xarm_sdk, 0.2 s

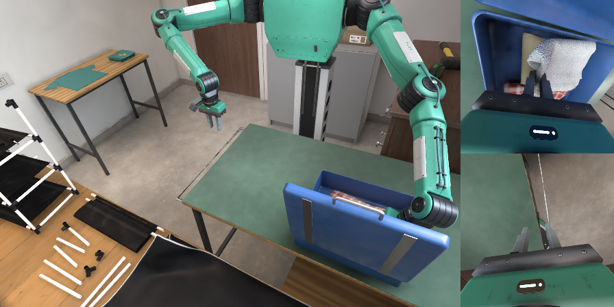R 509 -234 912, 0 0 -100, -5 -100 0, 35. L 713 476 821, -1 -40 -92, 0 -92 40, 11. Base. Camera 1295 409 1610, -61 -45 -65, -51 85 -11
right.set_servo_cartesian([509.0, -233.8, 911.5, -180.0, 0.0, -2.6])
right.set_gripper_position(268)
left.set_servo_cartesian([713.0, 475.7, 821.3, 156.6, 0.5, -0.1])
left.set_gripper_position(86)
base.move(0.0, 0.0, 0.0)

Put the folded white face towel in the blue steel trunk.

right.set_servo_cartesian([509.0, -233.9, 911.5, -179.9, 0.1, -2.6])
left.set_servo_cartesian([713.8, 475.9, 816.7, 157.6, 0.4, -0.1])
left.set_gripper_position(47)
